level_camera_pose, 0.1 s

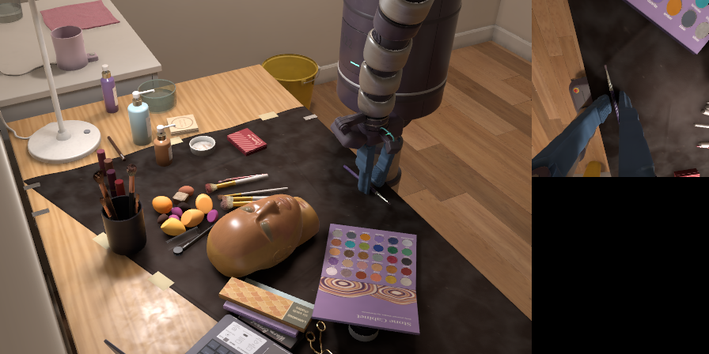R 243 943 1188, 0 100 1, -87 1 -49, 20. Camera 957, 0 61 79, 100 0 0
R561736547500600501413501451020

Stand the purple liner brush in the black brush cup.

R563736546500600500414500449020
